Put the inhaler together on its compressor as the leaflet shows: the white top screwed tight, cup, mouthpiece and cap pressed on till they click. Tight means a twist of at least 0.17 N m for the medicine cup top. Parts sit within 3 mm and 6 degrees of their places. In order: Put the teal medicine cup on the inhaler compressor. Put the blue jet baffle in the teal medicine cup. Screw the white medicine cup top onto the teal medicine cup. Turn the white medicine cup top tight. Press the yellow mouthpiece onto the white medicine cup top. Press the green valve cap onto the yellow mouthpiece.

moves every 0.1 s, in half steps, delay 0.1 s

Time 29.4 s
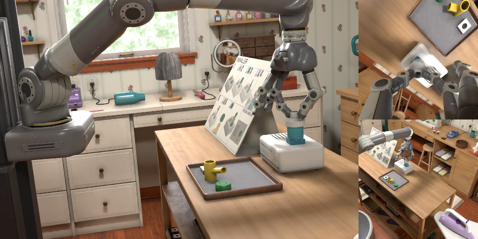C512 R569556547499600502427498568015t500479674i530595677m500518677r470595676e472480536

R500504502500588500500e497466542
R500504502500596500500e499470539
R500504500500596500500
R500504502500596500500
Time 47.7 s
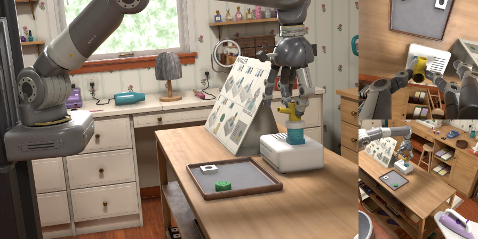C512 R570553547501600502471498596023t500477675i530594676m500523677r470595676e471473544

R502502500500500502500
hold
hold
hold
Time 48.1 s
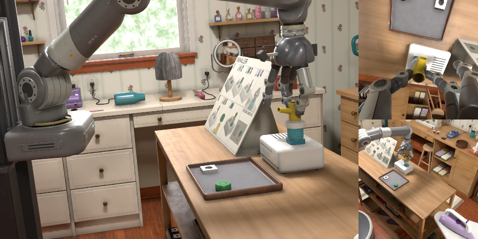C512 R570553547501600502471498596023t500477675i530594676m500524677r470595676e471473545

hold
R500502500
R500498500
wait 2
R500500500t500513495m500478492
Rt500501500m500499500
Rt500498500m500501500
R500498500t500498500m500502500
R500484500t500497500m500503500
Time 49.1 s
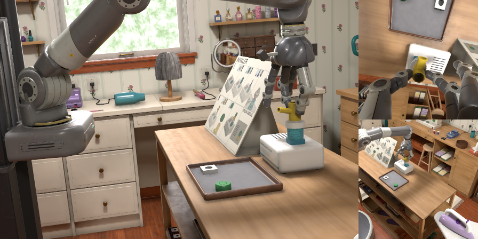C512 R570553547501600502471498596028t500474675i530594676m500526678r470595676e471473545

R498466498500504500500t500491500i500509496m500507500r500508496
R481448490500522500500t500487500i500516492m500511500r500517491
R460440476500546500500t500489500i500521488m500508500r500521487
R433458456500568500500i500519488r500519487
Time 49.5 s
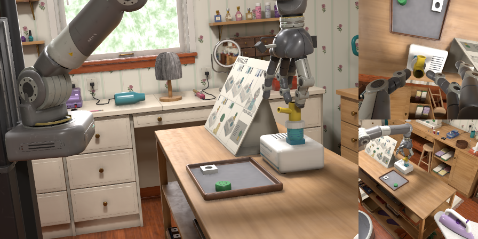C512 R567544545501600502482498598045t500465675i530605671m500534678r470607671e466467545

R413484444500584502500i500514490
R404506438500590502500i500509493m500501500r500508493
R404518440498590502500i500504496r500504496
R407530441500590502500r500503497
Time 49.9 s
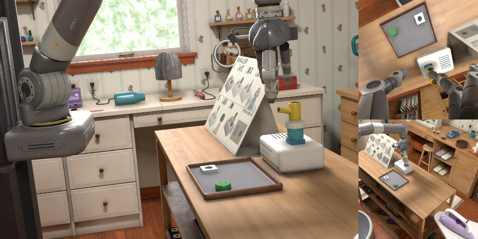C512 R548542533502600501545498589052t500461675i530623659m500537678r470622660e448454545

R411542442500592502500i500502498
R416556445501592504500e459478501
R422566452501590504500r500501499
R433580458500590502500
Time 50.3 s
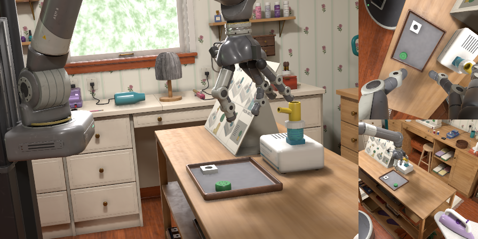C512 R531551522502600500588499547053t500461675i530625657m500537678r470624658e440449546

R447588465500588502500
R464586477500578502500
R481578488498564500500
R491558496498546500500
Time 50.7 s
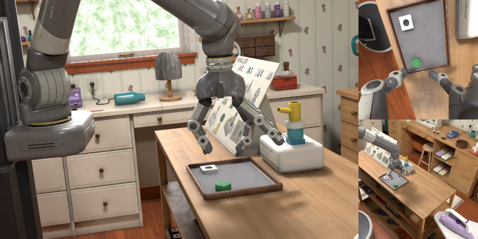C512 R519569514500600501598500483053t500461675i530625657m500537678r470624657e440449545

R496536499500530500500
R500516500
R500506500500502500500
hold
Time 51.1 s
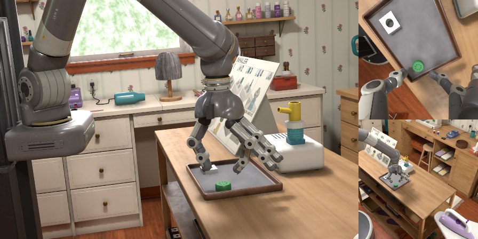C512 R518578513500600500591500458053t500461675i530625657m500537678r470625657e444451544

hold
R500510500t500503500m500497500
R498524500t500506499i500498502m500491498r500498502
R500532500t500502500i500499500m500497500r500501500
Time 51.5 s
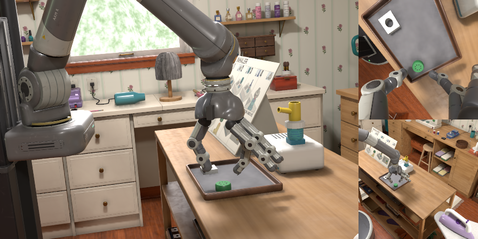C512 R518579513500600500591500459052t500461675i530625657m500537678r470625657e444452544

R500530500t500507499i500498502m500489498r500498502
R500526502t500516497i500494505m500478494r500493506
R500522502t500500501i500501499m500503501r500500499
R500516500i500502498
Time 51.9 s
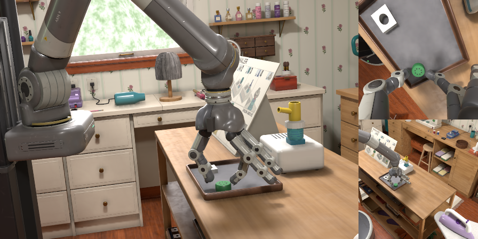C512 R518586513500600500591500459032t500469674i530623659m500524675r470620661e447454542

R498514500t500492502m500517505r500505496
Rt500493502m500508502r500505496
Rt500497500m500502500r500505496
Rt500499500m500499500r500504496
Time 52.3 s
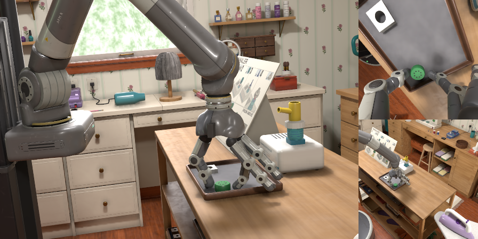C512 R518589513500600500591500459046t500465676i530624657m500535678r470621661e448455541

Rt500501500
Rt500505500m500495500
R500502500t500512500m500487500
R498502500t500503499m500496499
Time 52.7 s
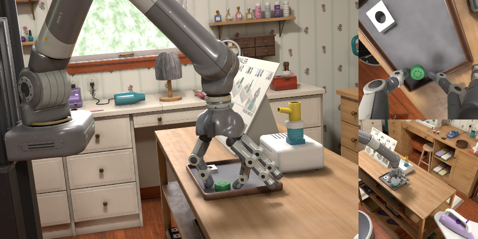C512 R518588513500600500591500459045t500465676i530624657m500533678r470624657e448455541

Rt500512497i500496504m500483495r500496504
R498498500t500520493i500493506m500469487r500493506
R500486500500502500500t500528489m500460481r500493506
R502468502500504498500i500492506r500492506
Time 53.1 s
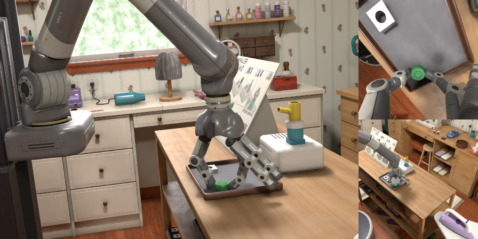C512 R517588513500600500591500459031t500471675i530620661m500526677r470620661e448454542

R512444508498508498500t500527489i500492506m500461481r500492506
R526424517498514500500i500492506r500492506e483482524
R543416527500518500500i500492505m500460481r500492505
R555418535500520500500i500492505r500492505
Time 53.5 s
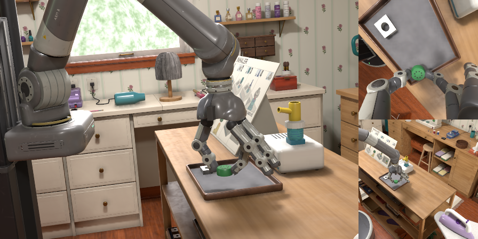C512 R520577515501600499588499453030t500472675i530612667m500526677r470612667e445451546

R565424541500520500500i500492505r500492505
R569430544500520500500i500492505r500492505
R572436545500520500500
R575440549500520498500
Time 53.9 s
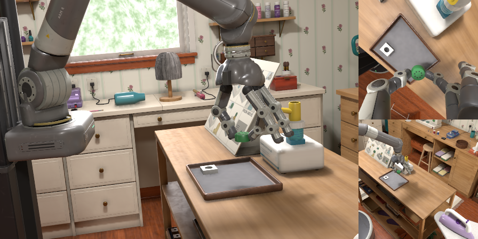C512 R534560524501600499580498440030t500472675i530603673m500526677r470603673e447450551

R577444552500520498500
R579448552500520500500
R583454551498520500500
R583462551498520498500
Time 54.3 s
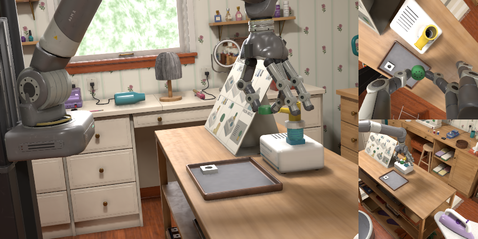C512 R551547535501600498569498428030t500472675i530599675m500526677r470600675e456455556

R575478549500516498500
R562492539500514498500
R541508526500510498500
R522516514500506498500
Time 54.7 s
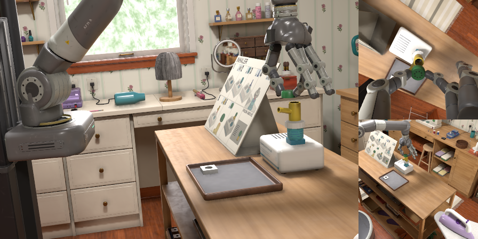C512 R567541545501600497559497419030t500472675i530599675m500526677r470599675e468464560

R507512503
hold
hold
hold
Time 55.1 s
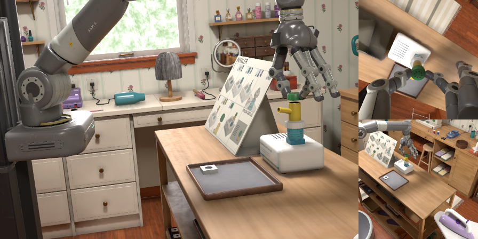C512 R570544547502600497557496418030t500472675i530599675m500526677r470599675e471466561

R498502500
R498504500
R498506502
R498508500
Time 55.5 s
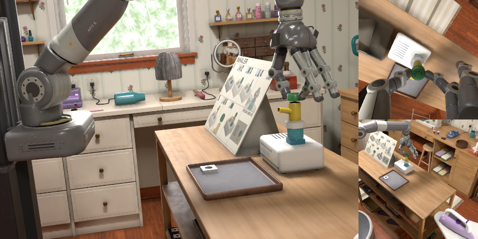C512 R569544547502600497557496418030t500472675i530599675m500526677r470599675e470466561

R500510500
R500510500
R500512500
R500510500
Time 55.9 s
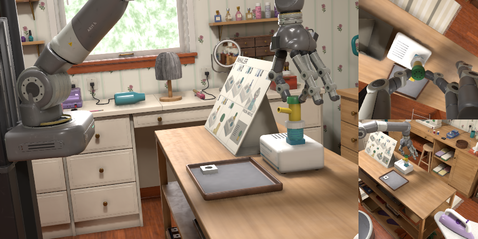C512 R569546547502600497557496418030t500472675i530599675m500526677r470599675e471466561

R500510500
R500510500
R500512500
R500516500
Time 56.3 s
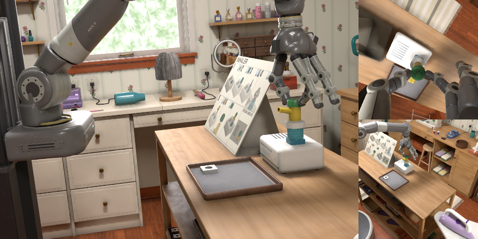C512 R569548547502600497557496418030t500472675i530599675m500526677r470599675e471466561

R500518500
R500520500
R500526500
R500530500
